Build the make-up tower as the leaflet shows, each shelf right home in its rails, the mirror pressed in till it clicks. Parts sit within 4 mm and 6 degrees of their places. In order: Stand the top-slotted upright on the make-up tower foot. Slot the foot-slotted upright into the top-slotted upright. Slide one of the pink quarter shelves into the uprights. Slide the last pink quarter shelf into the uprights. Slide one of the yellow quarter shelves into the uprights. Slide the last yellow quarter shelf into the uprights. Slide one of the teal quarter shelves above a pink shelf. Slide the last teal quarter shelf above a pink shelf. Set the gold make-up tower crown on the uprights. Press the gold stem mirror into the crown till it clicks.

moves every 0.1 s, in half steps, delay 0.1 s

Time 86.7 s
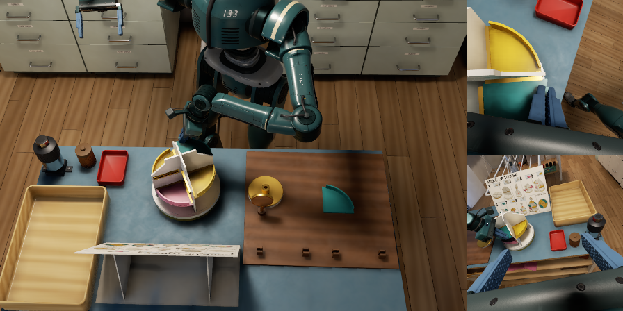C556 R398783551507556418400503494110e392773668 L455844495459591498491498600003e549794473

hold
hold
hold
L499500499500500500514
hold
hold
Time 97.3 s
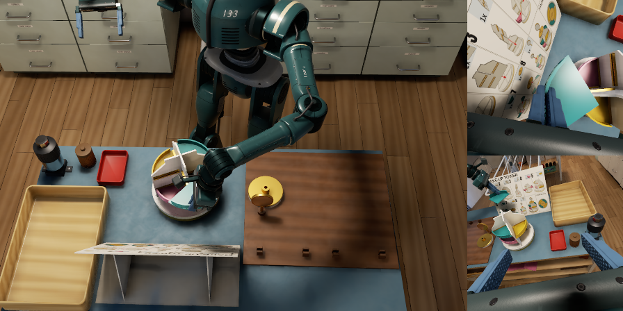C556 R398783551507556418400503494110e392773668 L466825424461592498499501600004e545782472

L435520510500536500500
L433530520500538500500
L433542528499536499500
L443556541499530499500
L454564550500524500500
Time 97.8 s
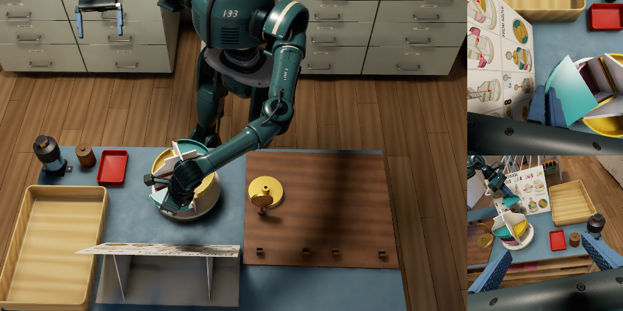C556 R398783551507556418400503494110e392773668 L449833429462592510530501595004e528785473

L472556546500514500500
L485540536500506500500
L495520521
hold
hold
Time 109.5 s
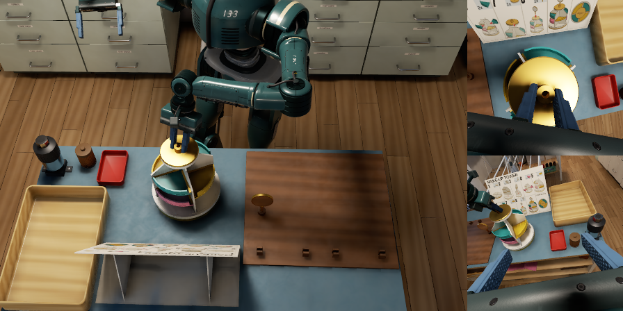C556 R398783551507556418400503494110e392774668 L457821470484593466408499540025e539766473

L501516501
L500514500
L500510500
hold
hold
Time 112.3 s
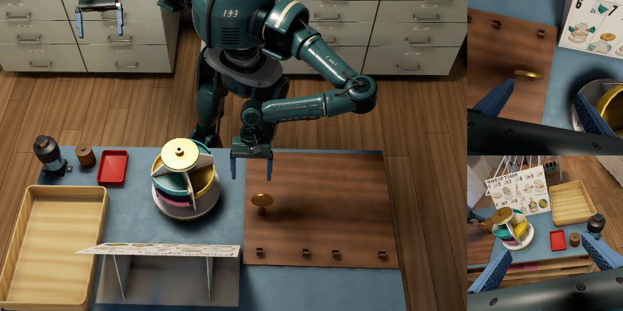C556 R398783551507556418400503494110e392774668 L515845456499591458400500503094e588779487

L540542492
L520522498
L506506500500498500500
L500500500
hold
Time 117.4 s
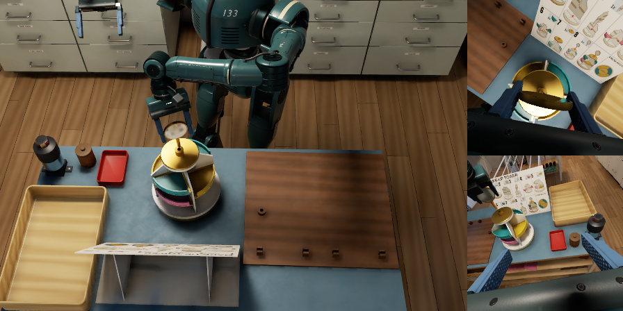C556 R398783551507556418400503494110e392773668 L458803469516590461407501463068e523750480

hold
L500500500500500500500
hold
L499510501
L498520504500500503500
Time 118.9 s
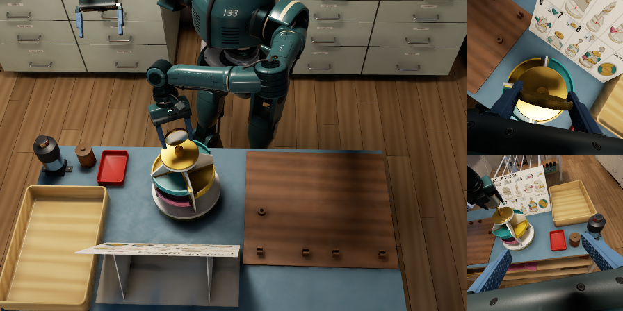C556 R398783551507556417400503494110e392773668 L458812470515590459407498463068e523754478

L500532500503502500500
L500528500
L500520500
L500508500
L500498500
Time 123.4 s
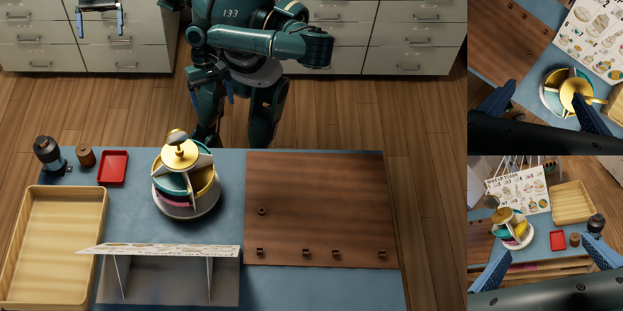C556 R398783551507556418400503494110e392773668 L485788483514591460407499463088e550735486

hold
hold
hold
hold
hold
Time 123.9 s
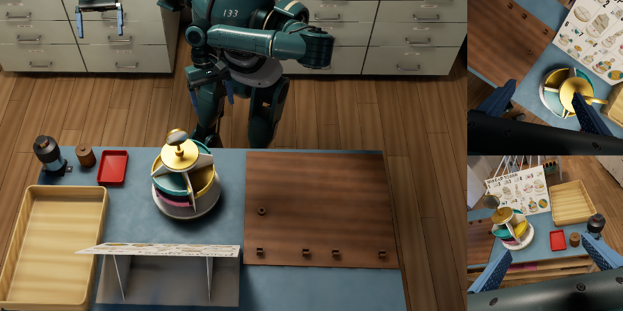C556 R398783551507556418400503494110e392773668 L485788483514591460407499463088e550735486

done
